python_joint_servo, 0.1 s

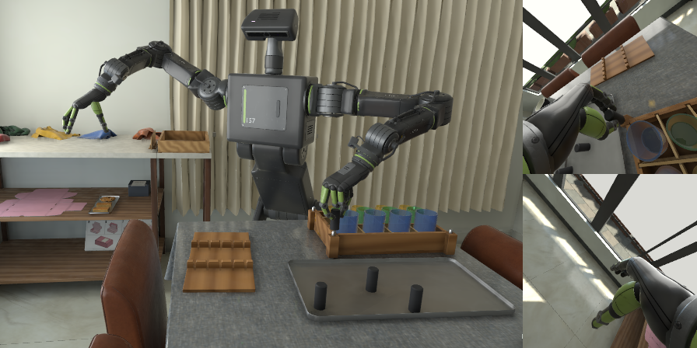R joints 31 120 -37 119 77 -54 63, 355 -524 1008, 0 0 -100, 78 -63 0, 96, tips 15 -12 123, 21 106 124, 4 106 125, -13 107 122, -28 104 102. L joints 96 85 -109 113 104 -44 -31, 406 328 872, 0 0 -100, -65 76 0, 15, tips 15 -31 124, 23 -61 126, 5 -61 125, -10 -43 56, -22 -42 51. Torso joints 375. Base. Camera 1437 520 1219, -91 -35 -24, -37 93 4
right.servo_j([0.537, 2.089, -0.646, 2.082, 1.352, -0.950, 1.105])
right.gripper.move(0.096)
right.move_thumb(0.015, -0.012, 0.123)
right.move_index(0.021, 0.106, 0.124)
right.move_middle(0.004, 0.106, 0.125)
right.move_ring(-0.013, 0.107, 0.122)
right.move_little(-0.028, 0.104, 0.102)
left.servo_j([1.667, 1.482, -1.895, 1.965, 1.807, -0.769, -0.533])
left.gripper.move(0.015)
left.move_thumb(0.015, -0.031, 0.124)
left.move_index(0.023, -0.061, 0.126)
left.move_middle(0.005, -0.061, 0.125)
left.move_ring(-0.010, -0.043, 0.056)
left.move_little(-0.022, -0.042, 0.051)
torso.move(0.375)
base.move(0.000, 0.000, 0.000)

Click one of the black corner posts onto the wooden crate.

left.servo_j([1.652, 1.481, -1.899, 1.951, 1.840, -0.751, -0.564])
left.gripper.move(0.000)
left.move_thumb(0.018, -0.063, 0.110)
left.move_index(0.020, -0.042, 0.118)
left.move_middle(0.005, -0.045, 0.117)
left.move_ring(-0.011, -0.042, 0.056)
left.move_little(-0.021, -0.041, 0.052)
